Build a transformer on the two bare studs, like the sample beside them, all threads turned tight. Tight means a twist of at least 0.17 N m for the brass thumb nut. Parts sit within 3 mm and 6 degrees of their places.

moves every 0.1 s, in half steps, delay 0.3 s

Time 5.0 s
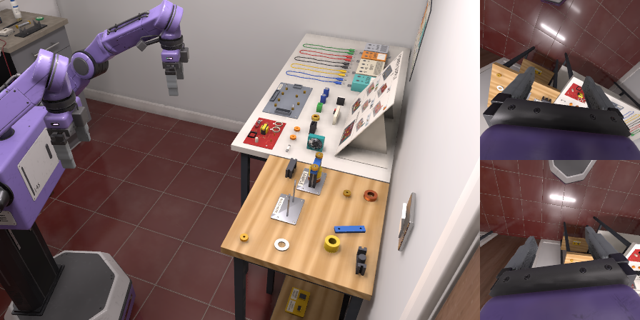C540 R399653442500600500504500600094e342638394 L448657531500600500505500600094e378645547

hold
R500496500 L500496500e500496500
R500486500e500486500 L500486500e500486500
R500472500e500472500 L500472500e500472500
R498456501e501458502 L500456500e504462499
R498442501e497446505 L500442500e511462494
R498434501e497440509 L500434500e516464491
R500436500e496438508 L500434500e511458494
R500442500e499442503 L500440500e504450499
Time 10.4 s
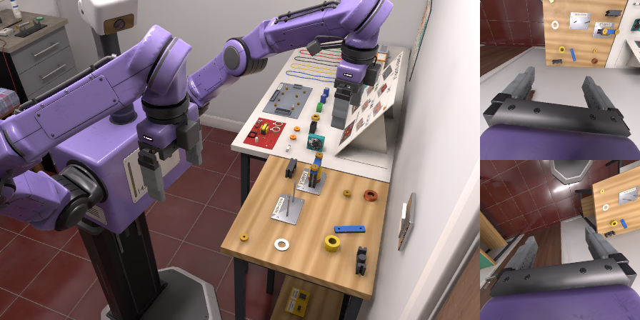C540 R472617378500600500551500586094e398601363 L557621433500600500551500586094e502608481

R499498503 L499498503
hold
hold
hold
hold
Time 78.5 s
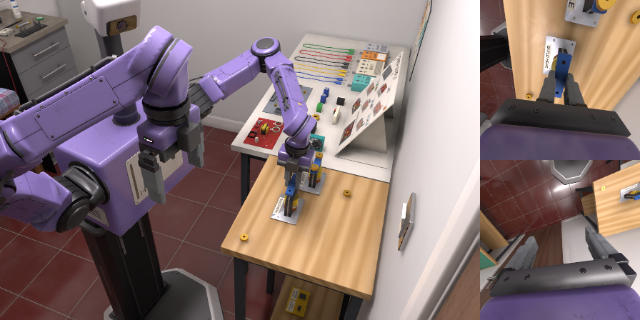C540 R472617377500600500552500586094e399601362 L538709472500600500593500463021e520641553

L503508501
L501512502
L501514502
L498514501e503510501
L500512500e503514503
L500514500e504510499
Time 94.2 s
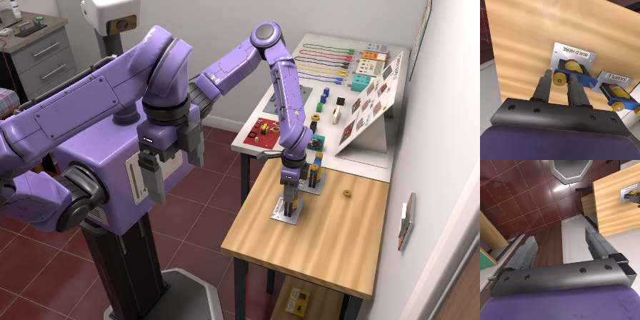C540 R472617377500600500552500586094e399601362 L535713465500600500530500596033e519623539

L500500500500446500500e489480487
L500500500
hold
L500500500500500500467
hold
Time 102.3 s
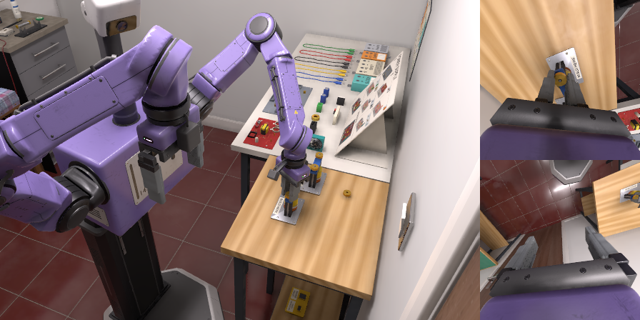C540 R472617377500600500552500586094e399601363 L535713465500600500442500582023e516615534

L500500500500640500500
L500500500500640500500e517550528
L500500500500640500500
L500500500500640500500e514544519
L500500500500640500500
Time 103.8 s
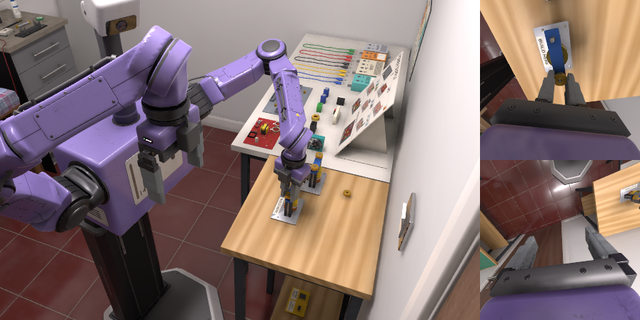C540 R472617377500600500552500586094e399601362 L535713465500600500574500433023e524640546

L500500500500640500500
L500500500500640500500
L500500500500640500500
L500500500500640500500
L500500500500636500500e502520506
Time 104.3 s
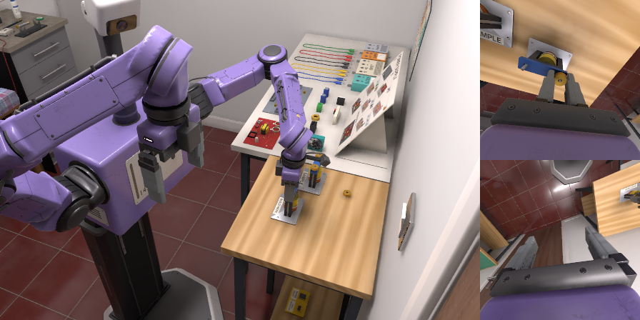C540 R472617377500600500552500586094e399601362 L535714465500600500469500405023e525644547

L500500500500616500500
L500500500500590500500
L500500500500554500500
hold
hold
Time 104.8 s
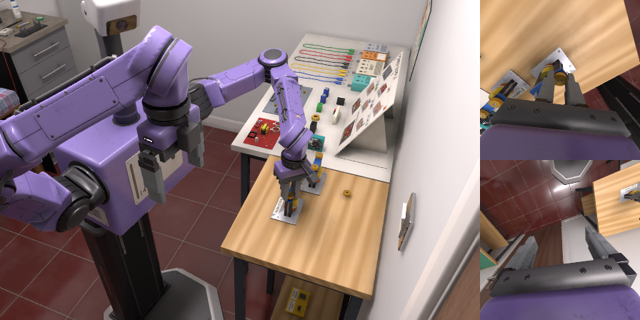C540 R472617377500600500552500586094e399601362 L535714465500600500404500472023e525648547

hold
L500500500500500500510
hold
hold
hold
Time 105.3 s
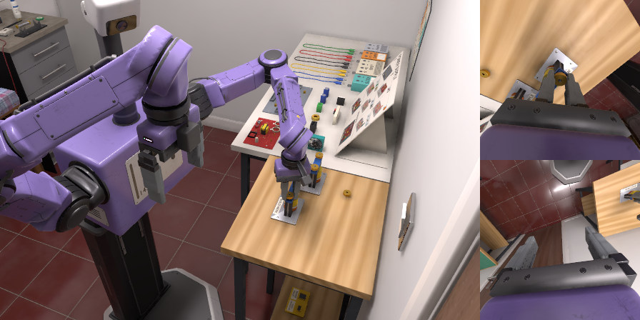C540 R472617377500600500552500586094e399601362 L535714465500600500401500489023e525649547

L500500500500492500500
L500500500500454500500
L500500500500408500500
L500498500500374500500e498488501
L500500500500362500500
L500500500500360500500
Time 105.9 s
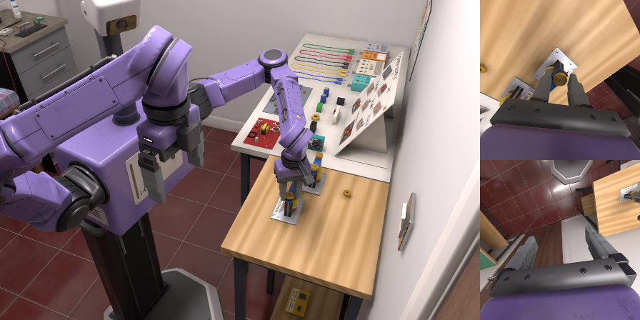C540 R472617377500600500552500586094e399601362 L535714465500600500403500476033e525648547

L500500500500360500500
L500500500500360500500e498484494
L498500501500362500500
L500500500500362500500
L500498500500360500500e496480495
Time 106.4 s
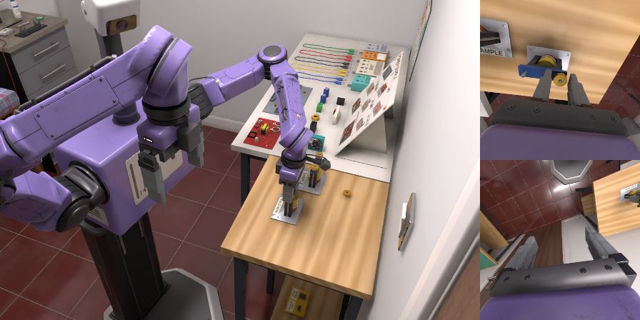C540 R472617377500600500552500586094e399601362 L535714465500600500461500408033e525645547

L500500500500360500500
L500500500500360500500
L500500500500360500500e496476493
L500498500500360500500
L500500500501360502500
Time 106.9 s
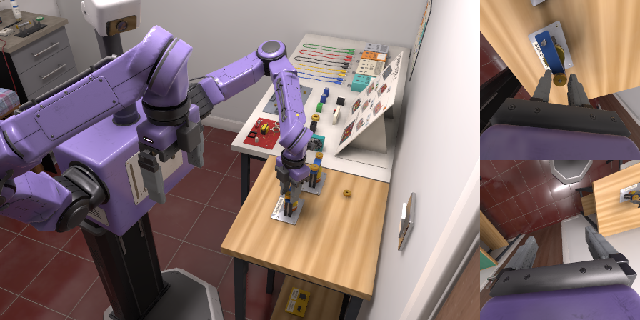C540 R472617377500600500552500586094e399601362 L535714465500600500560500420033e524641546

L500500500501360502500e494470489
L500500500500360500500
L498500501500360500500e493470490
L498498501500362500500
L500500500500362500500e489464487
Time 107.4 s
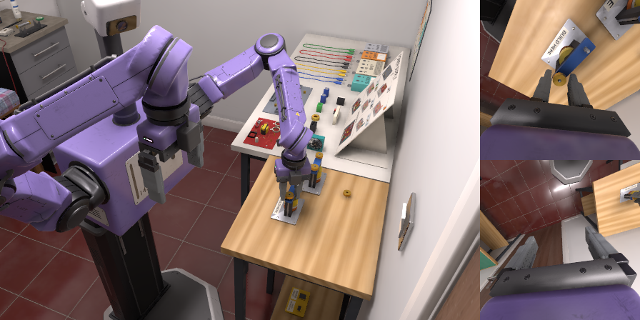C540 R472617377500600500552500586094e399601362 L535714465500600500598500522033e523634544

L500498500500360500500
L500500500500360500500e485458480
L500498500500360500500
L500500500500364500500e481454474
L500500500500384500500
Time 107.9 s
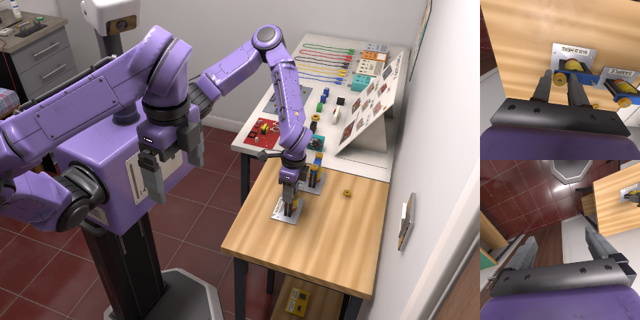C540 R472617377500600500552500586094e399601362 L535714465500600500540500592033e520627541

L500500500498410501500
L500500500498448501500
L500500500500476500500
L500500500500494500500
L500500500500500500467
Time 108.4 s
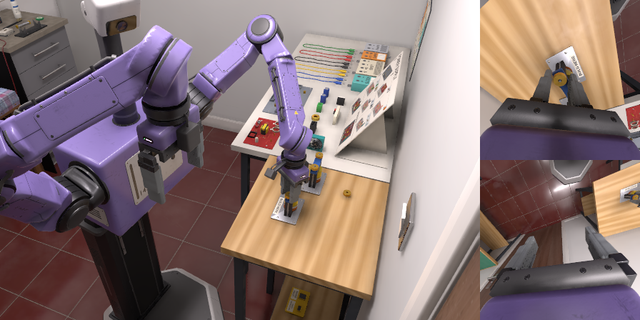C540 R472617377500600500552500586094e399601362 L535714465500600500446500584033e517617535

L500500500500500500500
hold
hold
L500500500500508500500e504508507
L500500500500546500500e512524517
L500500500500592500500
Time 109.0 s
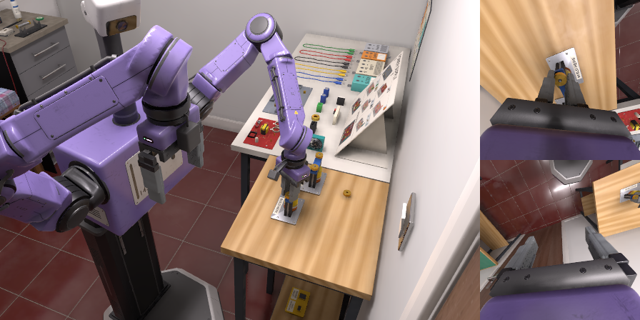C540 R472617377500600500552500586094e399601362 L535714465500600500441500580023e516616534

L500500500500626500500e522548531
L500500500500638500500
L500500500500638500500e519552527
L500500500500640500500
L500500500500640500500e514548523
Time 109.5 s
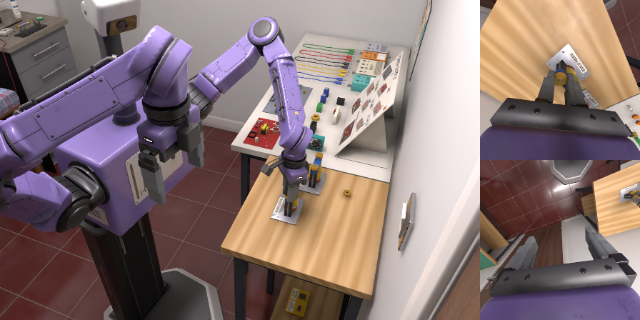C540 R472617377500600500552500586094e399601362 L535714465500600500479500598023e518621538

L500500500500640500500
L500500500500638500500
L500500500500638500500e509534514
L501500502500640500500
L501500502500640500500
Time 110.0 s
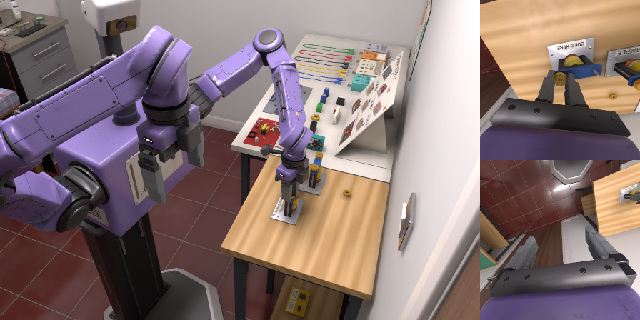C540 R472617377500600500552500586094e399601362 L535714464500600500574500567023e522631543

L501500502500640500500e507530508
L501500502500640500500
L501500502500640500500
L501500502500640500500e504526507
L501500502500640500500
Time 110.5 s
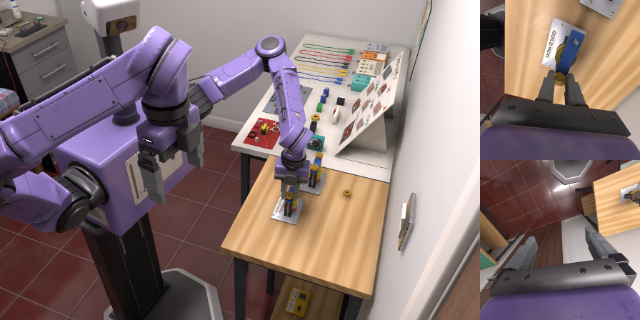C540 R472617377500600500552500586094e399601362 L535714464500600500595500469023e523637545

L501500502500640500500
L501500502500640500500
L502500499500640500500e504522505
L502500499500640500500
L502500499500640500500
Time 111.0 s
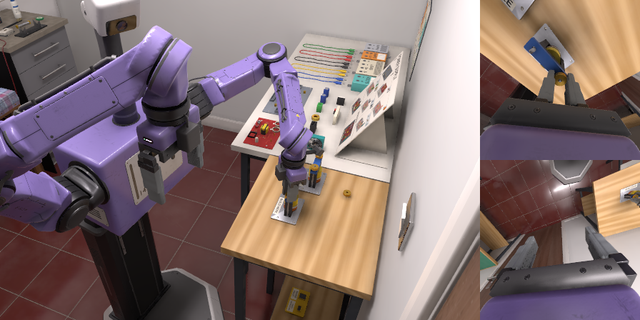C540 R472617377500600500552500586094e399601362 L535714465500600500521500402023e524643546

L502500499500640500500
L502500499500636500500
L500500500500616500500
L500500500500590500500e501516504
L500500500500554500500
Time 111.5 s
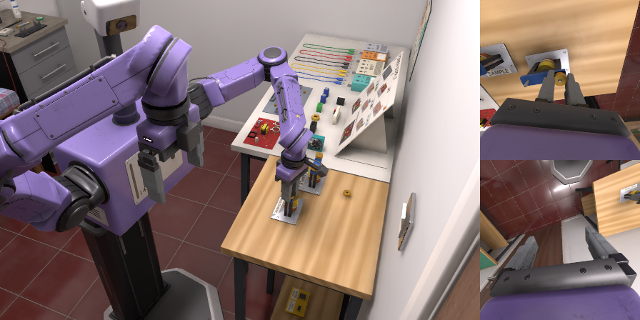C540 R472617377500600500552500586094e399601362 L535714465500600500426500433023e525647547

hold
hold
hold
hold
L500500500500500500510
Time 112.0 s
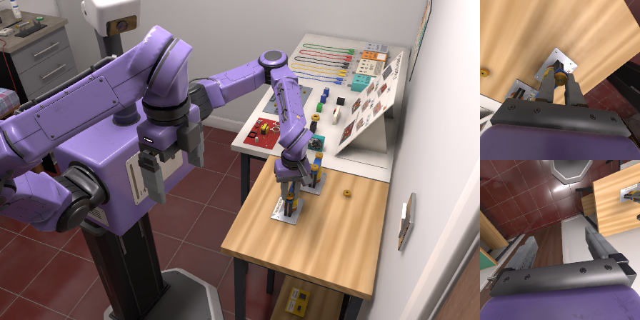C540 R472617377500600500552500586094e399601363 L535714465500600500401500488023e525649547

hold
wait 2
L500500500500476500500
L500500500500432500500
L500500500500390500500
L500500500500370500500
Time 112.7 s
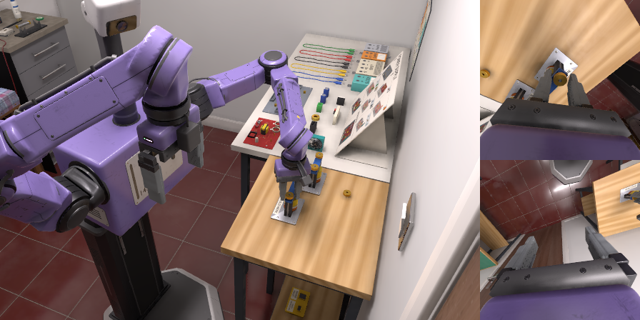C540 R472617377500600500552500586094e399601363 L535714465500600500401500489033e525649547

L500498500500364500500e499486496
L499498498500364500500
L500500500500364500500
L500500500500364500500
L500500500500362500500e497482497
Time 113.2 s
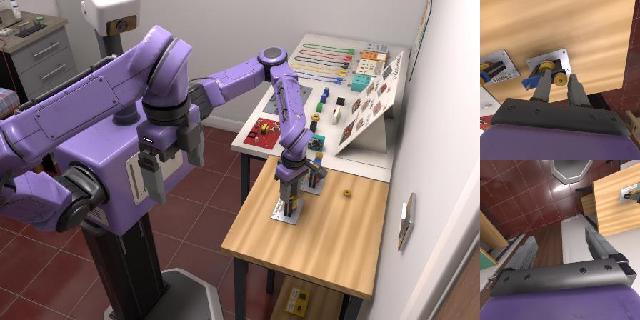C540 R472617377500600500552500586094e399601362 L535714465500600500433500426033e525646547

L500498500500362500500
L500500500500364500500
L500500500500364500500e496480495
L498500501500364500500
L498500501500364500500
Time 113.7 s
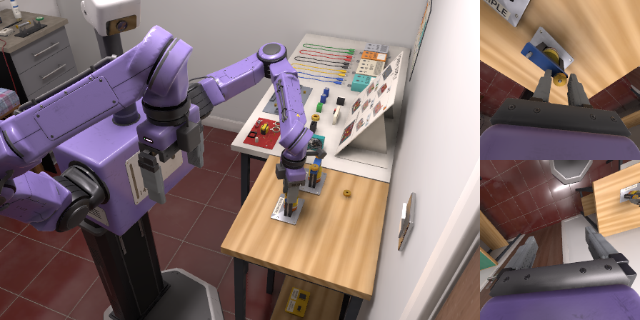C540 R472617377500600500552500586094e399601362 L535714465500600500529500404033e524643546

L500498500500364500500e495474491
L500500500500364500500
L500500500501362502500e495474491
L500500500501362502500
L500500500501362502500e494470487
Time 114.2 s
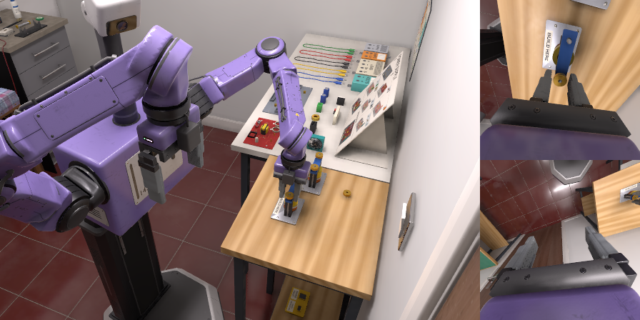C540 R472617377500600500552500586094e399601362 L535714465500600499597499474033e523637545

L500498500500364500500
L500500500500364500500e489466487
L500498500500364500500
L500500500500376500500e488464483
L500498500500398500500
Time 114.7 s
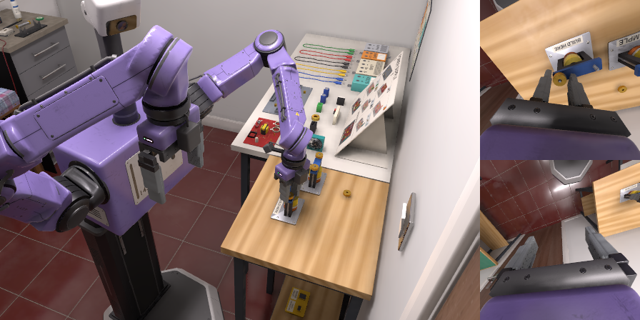C540 R472617377500600500552500586094e399601362 L535714465500600500572500570033e522631543

L500500500500430500500
L500500500500462500500
L500500500
hold
L500500500500502500467
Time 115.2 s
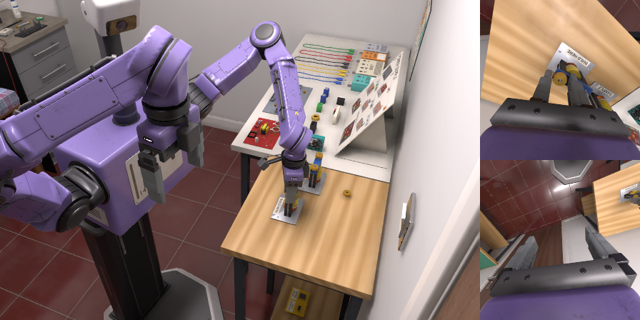C540 R472617377500600500552500586094e399601362 L535714465500600500499500600033e519623539

hold
hold
hold
L500500500500524500500
L500500500500568500500e510528518
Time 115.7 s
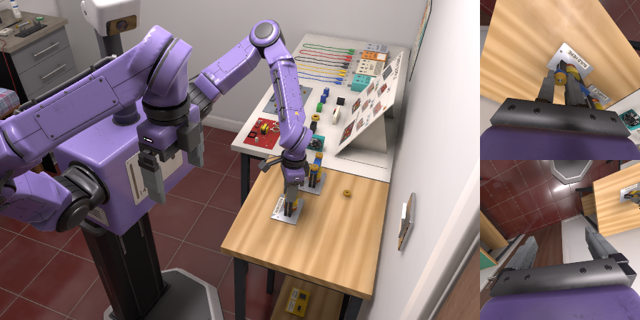C540 R472617377500600500552500586094e399601362 L535714465500600500489500599023e519622538

L500500500500610500500
L500500500500632500500e516548524
L500500500500638500500
L500500500500638500500
L500500500500638500500e510538518
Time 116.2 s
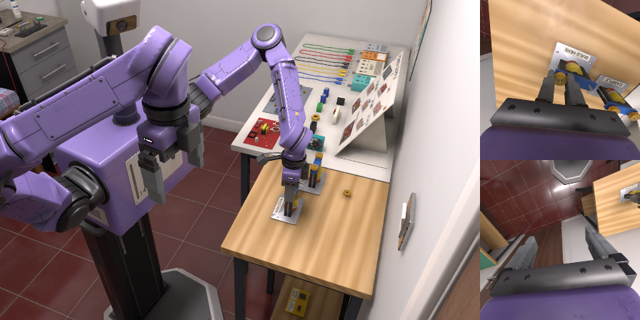C540 R472617377500600500552500586094e399601362 L535714465500600500530500595023e520626540

L500500500500638500500
L500500500500640500500
L501500502500640500500
L501500502500638500500e506530511
L501500502500638500500
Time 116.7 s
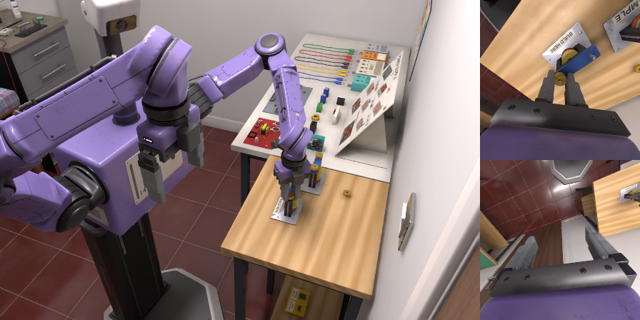C540 R472617377500600500552500586094e399601362 L535714464500600500597500522023e523634544

L501500502500638500500
L501500502500640500500e504526507
L501500502500638500500
L500500500500638500500
L500500500500638500500
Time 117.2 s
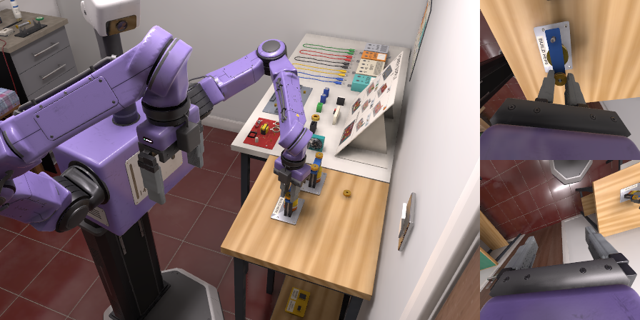C540 R472617377500600500552500586094e399601362 L535714465500600500576500435023e524640546

L500500500500640500500e503520503
L500500500500640500500
L500500500500640500500
L500500500500626500500
L500500500500604500500
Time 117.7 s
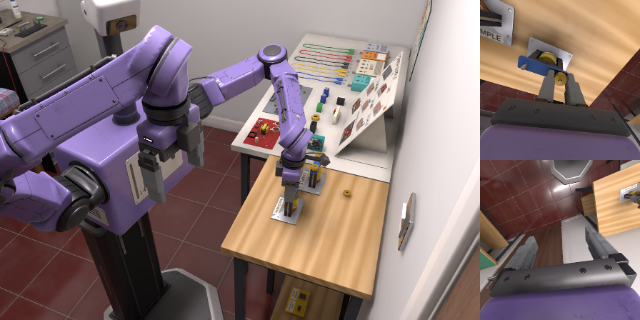C540 R472617377500600500552500586094e399601362 L535714465500600500482500402023e525644547

L500500500500572500500
hold
L500500500500516500500
hold
hold
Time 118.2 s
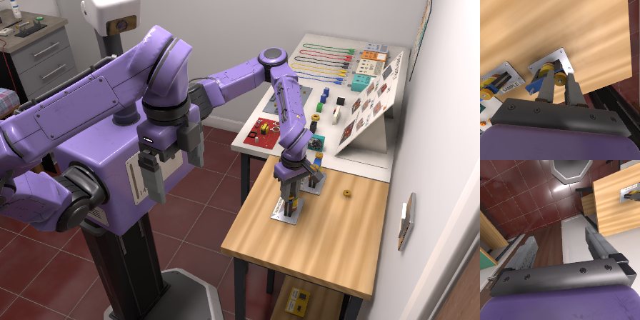C540 R472617377500600500552500586094e399601362 L535714465500600500414500450024e525647547

hold
L500500500500502500511
hold
hold
hold
L503490501500496500500e499506504
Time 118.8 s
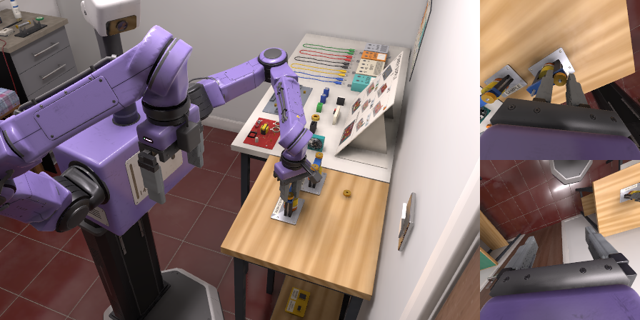C540 R472617377500600500552500586094e399601362 L535714465500600500410500456035e525647547

L505472503500490500500
L515458508500470500512
L530458514500444500500
L545470521500418500500
L557484526500400500500
L562496529500390500500
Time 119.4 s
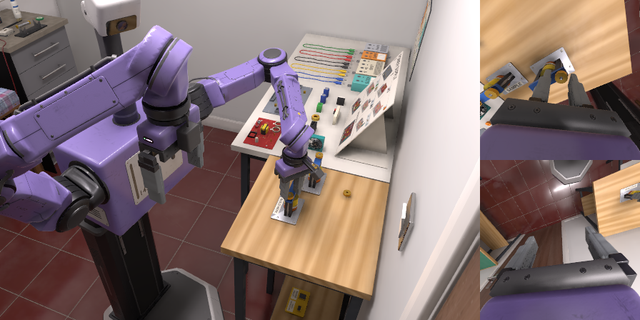C540 R472617377500600500552500586094e399601362 L536711465500600500412500453035e524647548

L564500530500386500500
L564504530500386500500e496504508
L567506531500386500500
L572514534502386499500
L579522538502386499500
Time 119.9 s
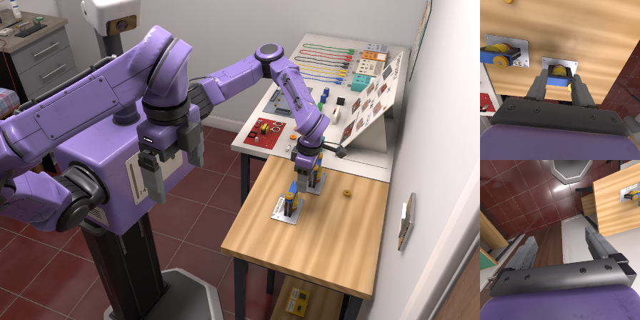C540 R472617377500600500552500586094e399601362 L546707470500600500459500409047e522645550

L586534540502388499500
L596546545499388498500
L601554547499390498500
L606558548499392498500e519512473
L594554544500406500500
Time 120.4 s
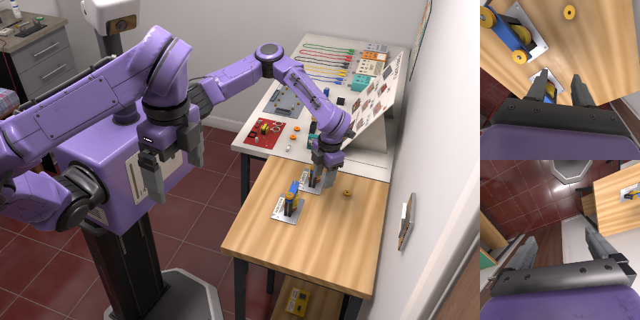C540 R472617377500600500552500586094e399601362 L563710478499600500550500413047e522645550

L574544535500426500500
L547528523501452497500
hold
L507504502
hold
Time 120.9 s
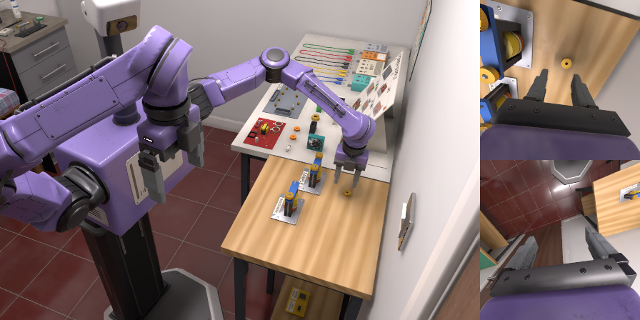C540 R472617377500600500552500586094e399601362 L584722488499600500596501471047e526646545

L500500500500500500500
L500500500
hold
L500506500
L499520498
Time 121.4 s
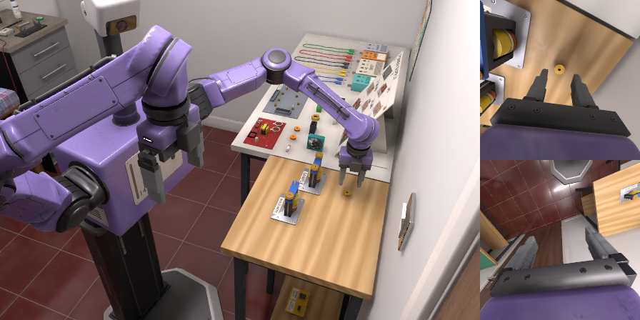C540 R472617377500600500552500586094e399601363 L587723489500600500598500482047e527647543

L498536501
L498550501
L498554501
L500548500
L498534501
hold
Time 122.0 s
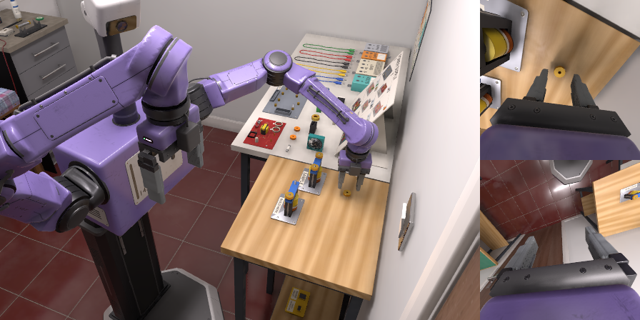C540 R472617377500600500552500586094e399601363 L587728489500600500598500482047e527648543

L498506501
hold
hold
L500500500500500500460
L500500500500500500460
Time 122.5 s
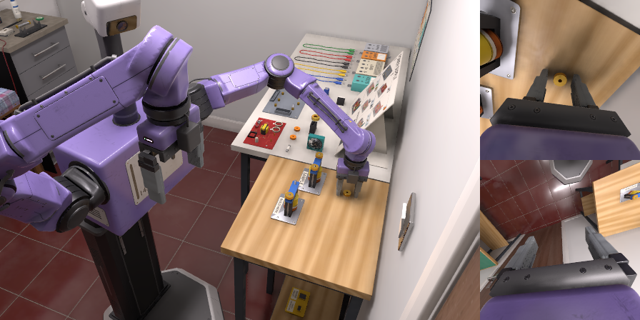C540 R472617377500600500552500586094e399601363 L587735489500600500598500482047e528650541

L500498500500500500465
hold
L499488498500494500500
L495470497500484500500
L491442497500468500500e487482519
L482412497500450500500e483472524
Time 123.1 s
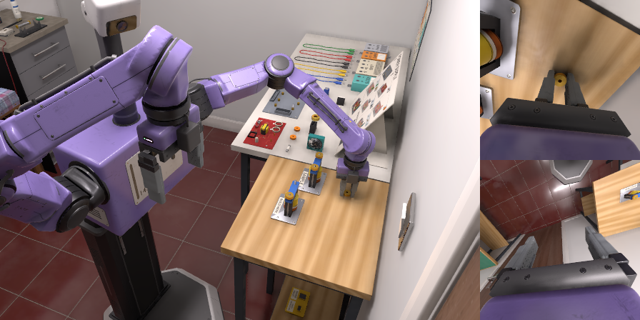C540 R472617377500600500552500586094e399601363 L587735489500600500598500482024e528650541

L475392495498432501500e479466528
L467388494501416502500e476458524
L457400491501404502500e476460522
L449422491501398502500
L444444489501394502500
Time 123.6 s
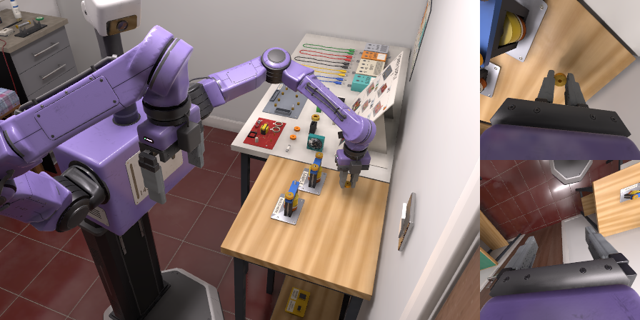C540 R472617377500600500552500586094e399601362 L584722489501600500600499508024e526645545

L440462490501392502500
L438476488501392502500e478476517
L435486487501392502500e479482519
L435492487499392503500
L435496487498392501500
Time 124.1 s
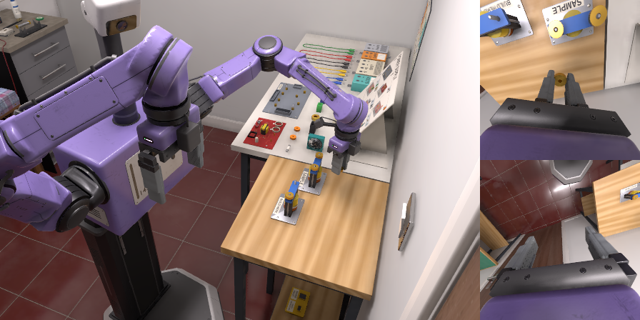C540 R472617377500600500552500586094e399601362 L574706486501600500567500574024e520638550

L435498487500392500500
L433500488501392502500e480474509
L428502485501396502500e481474506
L421510483501404502500e481476506
L422514485500426500500e482474504
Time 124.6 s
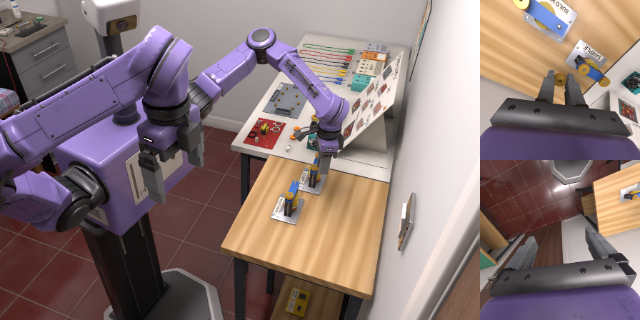C540 R472617377500600500552500586094e399601362 L560704484501600500493500600024e516633554

L433518488500454500500e489484504
L453516492e494494502
L475514495
L491510499
hold
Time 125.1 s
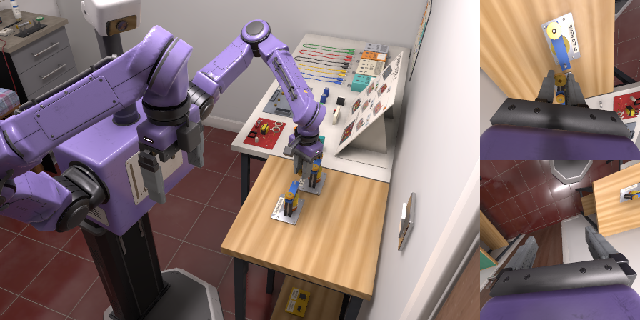C540 R472617377500600500552500586094e399601362 L544706480500600500435500576024e512628554

L500502500
hold
hold
hold
L500502500
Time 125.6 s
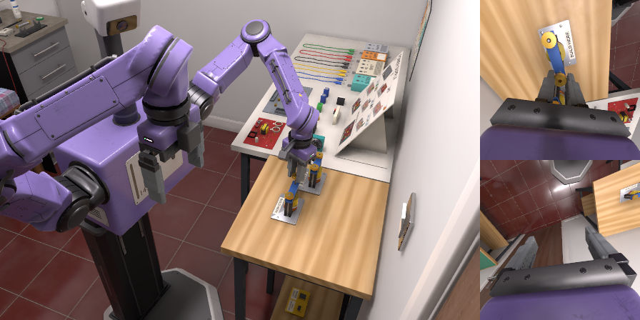C540 R472617377500600500552500586094e399601362 L541708480500600500433500574024e512628554

L499506498
L499510498
L499512498
L500512500
L498514501
L498514501
L500514500
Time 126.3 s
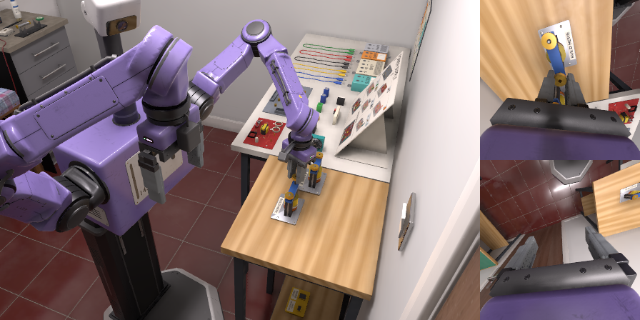C540 R472617377500600500552500586094e399601362 L541709480500600500433500574024e512628554

L500512500
L500510500
hold
hold
hold
